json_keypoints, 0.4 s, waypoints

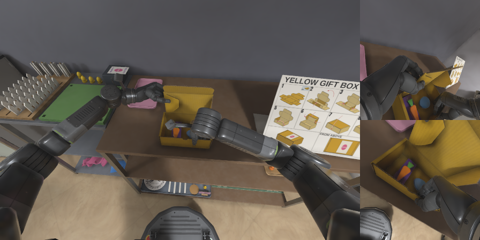R 400 -57 873, -17 0 -99, 99 -3 -17, 0, tips 16 39 123, 21 52 125, 4 52 125, -12 50 121, -27 49 110. L 535 48 991, -30 -91 -29, -94 33 -5, 4, tips 13 -33 123, 21 -53 123, 4 -51 125, -12 -51 122, -28 -90 109. Base. Head 0 49. Camera 83 1 1396, 64 0 -77, 1 -100 0
{"right": {"points": [420.1, -57.3, 991.2, 389.9, -56.7, 874.6, 409.6, -57.3, 871.3], "thumb": [15.7, 38.8, 123.4], "index": [20.5, 51.8, 125.3], "middle": [3.6, 51.6, 125.4], "ring": [-12.2, 50.0, 120.6], "little": [-27.1, 49.4, 109.6]}, "left": {"points": [571.2, 156.5, 1025.6, 523.6, 51.5, 989.9, 546.4, 43.6, 991.1], "thumb": [12.9, -32.7, 122.6], "index": [20.8, -53.2, 122.9], "middle": [3.9, -50.5, 125.1], "ring": [-12.3, -50.7, 122.0], "little": [-27.9, -90.1, 108.9]}, "base": [0.0, 0.0, 0.000], "head": [0.006, 0.854]}

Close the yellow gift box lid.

{"right": {"points": [419.2, -56.8, 985.0, 388.2, -56.6, 868.6, 407.9, -57.1, 865.1], "thumb": [19.8, 63.4, 111.8], "index": [19.9, 41.5, 121.2], "middle": [4.2, 47.9, 123.8], "ring": [-11.4, 46.0, 118.8]}, "left": {"points": [571.6, 157.5, 1025.3, 525.9, 51.9, 989.8, 544.8, 45.3, 990.8], "thumb": [13.9, -48.0, 118.1], "index": [20.3, -47.9, 121.0], "middle": [5.1, -38.3, 119.7], "ring": [-12.3, -48.6, 122.0], "little": [-27.9, -86.9, 109.1]}, "base": [0.1, 0.2, 0.000], "head": [0.004, 0.852]}
